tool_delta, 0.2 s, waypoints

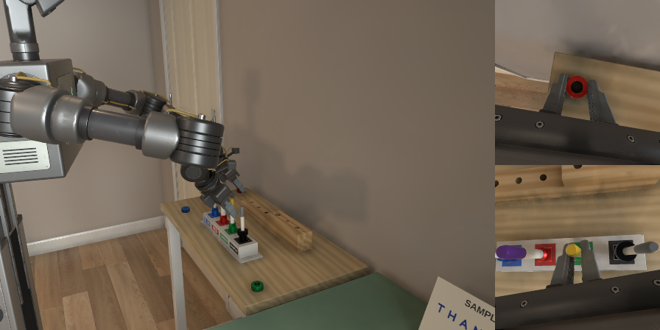R -57 481 1138, 46 82 34, 59 0 -81, 11. L -42 564 1589, 52 82 24, 41 0 -91, 29. Base. Camera 582, -1 28 96, 100 2 0

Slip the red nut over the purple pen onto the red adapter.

R500500500500500500497 L500500500500500500496 B500500500
